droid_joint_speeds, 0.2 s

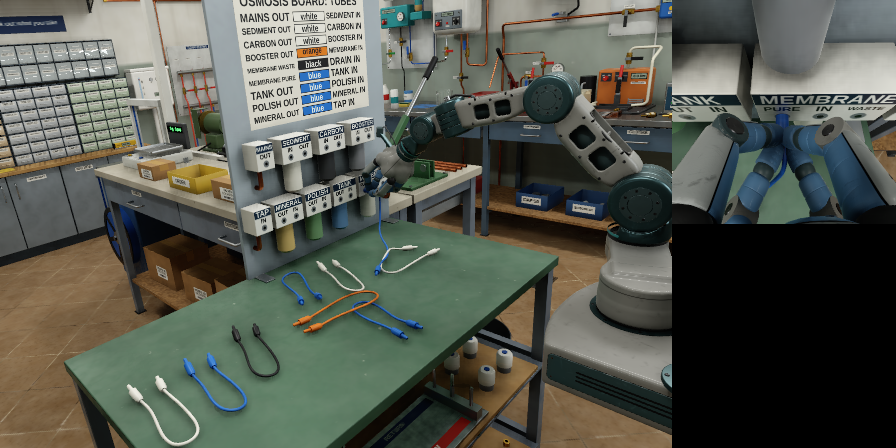R joints 71 -81 35 76 8 23 139, 755 -85 155, 72 0 -69, -49 -70 -51, 7, tips 0 -12 156, 9 0 156, 0 13 159, -12 0 158. Torso joints 579. Base. Camera -134 903 538, 69 -64 -34, -70 -71 -8

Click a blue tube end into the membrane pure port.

[0.14, -0.17, -0.14, 0.20, 0.02, -0.06, 0.02, 0.98, 0.000, -0.040, 0.008, 0.048, 0.000, 0.011, 0.000, 0.052, 0.012, -0.050, 0.000, 0.009, 0.000, 0.000, 0.000, 0.00]
